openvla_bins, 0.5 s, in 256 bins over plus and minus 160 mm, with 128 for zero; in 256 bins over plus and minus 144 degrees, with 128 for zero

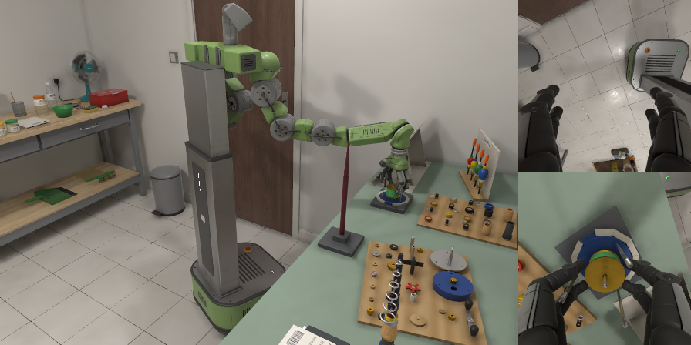R 575 61 1629, 3 91 41, -44 -36 82, 53, tips 18 -34 146, 18 34 146, -18 34 146, -18 -34 146. L -360 -216 2244, 3 91 41, 54 33 -77, 126, tips 18 74 147, 18 -74 147, -18 -74 147, -18 74 147. Base. Camera 820, -3 -91 -41

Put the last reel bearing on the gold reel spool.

111 81 102 128 131 130 67 128 138 128 128 120 128 128 119 128 128 137 128 128 128 128 128 128 128 255 128 128 128 128 128 128 128 128 128 128 128 128 128 128 128
